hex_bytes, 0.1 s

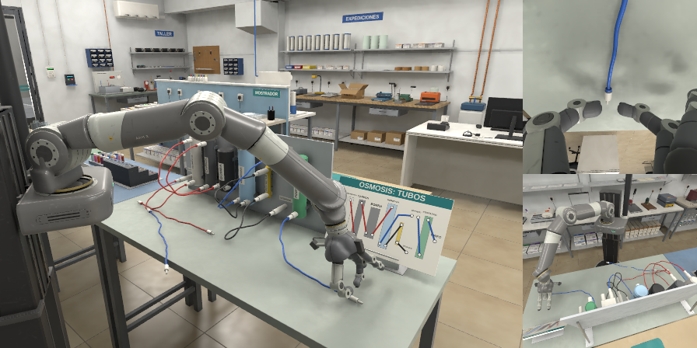R 256 632 858, 27 94 -18, 66 -5 75, 23, tips 0 -25 157, 30 125 157, 0 22 160, -30 122 159. Base. Camera 670, 0 31 95, 100 1 0

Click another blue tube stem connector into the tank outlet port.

8097FE8287FC8047F5D8A800800800800800800800800800800800800800800800
